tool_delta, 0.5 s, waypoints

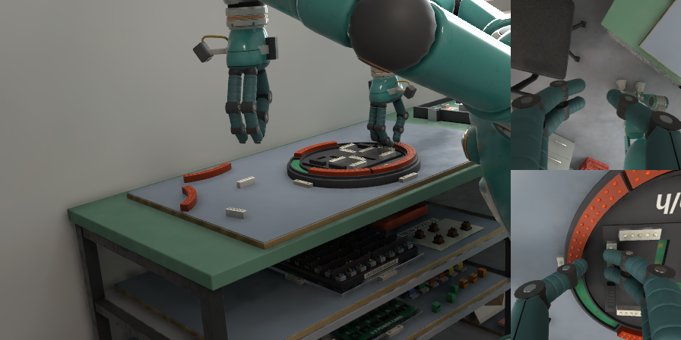R 276 395 1559, 7 100 6, -78 9 -62, 17, tips 0 -18 146, 12 16 147, -12 17 147. L -21 223 1002, -2 100 -5, 34 5 94, 24, tips 0 21 145, 12 -20 146, -12 -20 146. Base. Camera 463, -2 27 96, 100 9 0

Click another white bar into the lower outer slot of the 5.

R500502521500500500503t500500500i500503501m500503501 L500500500500500500499t500500500i500500500m500500500 B500500500
